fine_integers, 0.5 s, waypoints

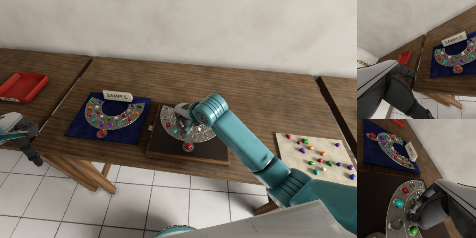R 488 -110 51, 2 1 -100, 94 34 2, 3, tips 15 33 124, 16 59 125, 6 44 72. L 412 302 199, 2 1 -100, -94 -34 -2, 96, tips 15 12 123, 21 -106 124, 4 -106 125. Base. Head -12 53. Camera 121 -15 594, 59 -13 -80, -21 -98 0
48776,-10979,5062,17935,25628,247,295,1474,3344,12420,1566,5909,12541,649,4370,7195,41229,30216,19942,-25567,17960,-135,9600,1519,1201,12309,2119,-10568,12423,407,-10622,12529,0,0,0,-2110,9253

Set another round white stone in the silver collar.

48745,-10971,6161,18078,25504,187,869,1464,3021,12434,1469,6366,12545,641,4347,7243,41271,30226,19966,-25568,17961,-133,9600,1519,1201,12309,2119,-10568,12423,407,-10622,12529,-34,-21,-1,-2113,9254
